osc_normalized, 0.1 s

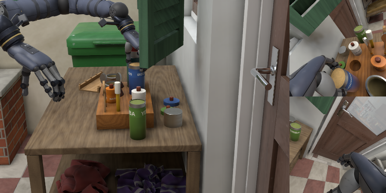R 500 -200 973, 0 0 -100, 100 -1 0, 87, tips 16 -4 125, 21 97 125, 4 98 125, -12 98 121, -28 98 106. L 583 348 894, 0 0 -100, -88 47 0, 55, tips 15 -11 124, 24 -81 126, 6 -81 126, -10 -42 56, -22 -42 51. Base. Camera 1026 -1064 1321, -26 90 -35, 96 28 -1

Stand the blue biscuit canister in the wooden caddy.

[0.000, 0.000, 0.000, 0.000, 0.000, 0.000, -0.81, 0.000, 0.000, 0.000, 0.000, 0.000, 0.000, 0.000, 0.000, 0.000, 0.000, 0.000, 0.000, 0.000, 0.000, 0.000, -0.001, 0.001, -0.017, 0.000, 0.000, 0.000, 0.16, 0.000, 0.000, 0.000, 0.000, 0.000, 0.000, 0.000, 0.000, 0.000, 0.000, 0.000, 0.000, 0.000, 0.000, 0.000, 0.000, 0.000, 0.000]
